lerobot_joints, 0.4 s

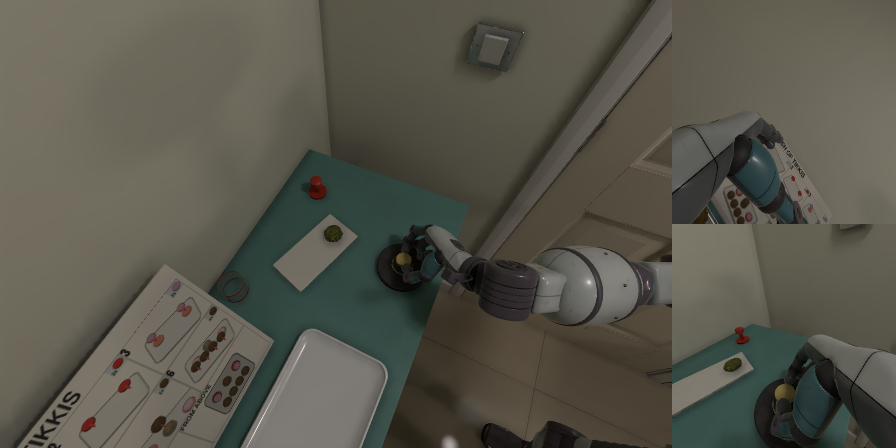R joints 12 27 -26 118 -18 -84 113, 615 -235 43, 57 21 -79, 35 -94 0, 14, tips 24 33 134, 26 80 135, 9 56 79. L joints -4 56 -2 102 38 16 103, 641 442 250, 60 -79 10, -78 -61 -14, 119, tips 21 13 152, 30 -130 154, 6 -130 154. Torso joints 569. Base. Camera 578 120 767, 26 -44 -86, -89 -45 -4
{"right_j1.pos": 11.6, "right_j2.pos": 26.8, "right_j3.pos": -25.6, "right_j4.pos": 117.5, "right_j5.pos": -17.7, "right_j6.pos": -84.0, "right_j7.pos": 112.6, "right_grip.pos": 12, "right_thumb_x.pos": 24.5, "right_thumb_y.pos": 33.4, "right_thumb_z.pos": 133.8, "right_index_x.pos": 25.9, "right_index_y.pos": 80.2, "right_index_z.pos": 135.5, "right_middle_x.pos": 8.5, "right_middle_y.pos": 56.3, "right_middle_z.pos": 78.9, "left_j1.pos": -4.2, "left_j2.pos": 55.6, "left_j3.pos": -2.5, "left_j4.pos": 102.2, "left_j5.pos": 38.4, "left_j6.pos": 16.0, "left_j7.pos": 102.6, "left_grip.pos": 100, "left_thumb_x.pos": 21.4, "left_thumb_y.pos": 13.5, "left_thumb_z.pos": 151.9, "left_index_x.pos": 29.9, "left_index_y.pos": -129.6, "left_index_z.pos": 153.6, "left_middle_x.pos": 5.8, "left_middle_y.pos": -130.1, "left_middle_z.pos": 154.5, "t1.pos": 568.9, "forward.pos": 0.0, "left.pos": 0.0, "turn_left.pos": 0.0}

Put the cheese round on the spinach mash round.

{"right_j1.pos": 11.2, "right_j2.pos": 26.5, "right_j3.pos": -25.8, "right_j4.pos": 116.9, "right_j5.pos": -18.2, "right_j6.pos": -83.3, "right_j7.pos": 112.9, "right_grip.pos": 0, "right_thumb_x.pos": 24.5, "right_thumb_y.pos": 38.4, "right_thumb_z.pos": 131.5, "right_index_x.pos": 26.8, "right_index_y.pos": 73.5, "right_index_z.pos": 132.6, "right_middle_x.pos": 8.5, "right_middle_y.pos": 56.4, "right_middle_z.pos": 78.9, "left_j1.pos": -4.2, "left_j2.pos": 55.6, "left_j3.pos": -2.5, "left_j4.pos": 102.2, "left_j5.pos": 38.4, "left_j6.pos": 16.0, "left_j7.pos": 102.6, "left_grip.pos": 100, "left_thumb_x.pos": 21.3, "left_thumb_y.pos": 13.5, "left_thumb_z.pos": 151.9, "left_index_x.pos": 29.9, "left_index_y.pos": -129.5, "left_index_z.pos": 153.6, "left_middle_x.pos": 5.8, "left_middle_y.pos": -130.1, "left_middle_z.pos": 154.5, "t1.pos": 568.9, "forward.pos": 0.0, "left.pos": -0.2, "turn_left.pos": 0.0}
